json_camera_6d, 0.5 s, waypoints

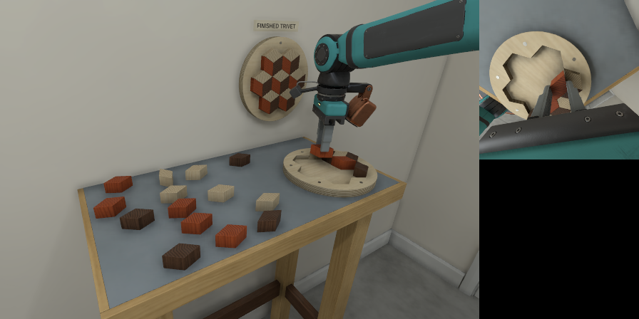R 219 -40 737, -2 90 44, -3 -44 90, 29. Camera 342, 2 -90 -44
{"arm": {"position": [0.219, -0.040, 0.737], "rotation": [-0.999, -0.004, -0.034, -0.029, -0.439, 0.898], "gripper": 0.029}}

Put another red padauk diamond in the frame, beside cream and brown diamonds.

{"arm": {"position": [0.219, -0.029, 0.745], "rotation": [-0.999, -0.004, -0.034, -0.029, -0.439, 0.898], "gripper": 0.023}}
